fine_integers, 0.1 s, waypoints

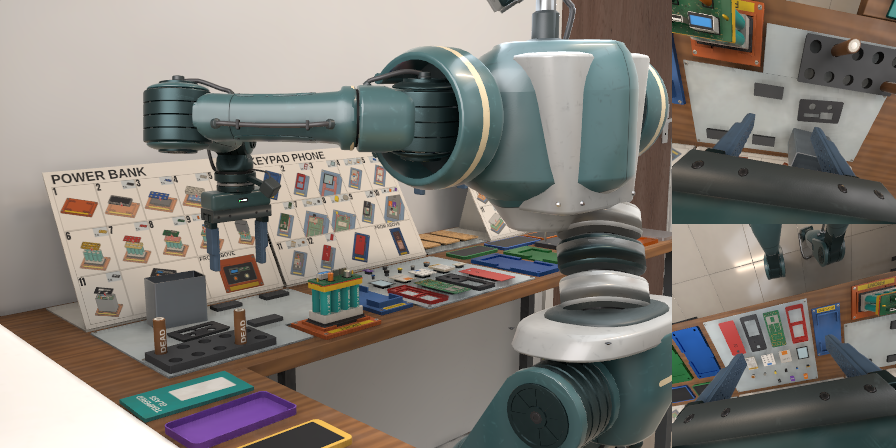R 347 -140 217, 0 0 -100, 0 100 0, 110. L 466 244 115, 2 -1 -100, 8 100 -1, 78. Base. Camera -625 949 402, 75 -64 -17, -65 -76 -2
34678,-14017,21671,-5,31410,3,11000,46600,24396,11478,1197,31209,-95,7816,0,0,0

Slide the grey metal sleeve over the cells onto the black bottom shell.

34627,-13989,21667,-3,31416,4,11000,50502,27522,11185,1536,31267,-38,8803,-43,-96,-5
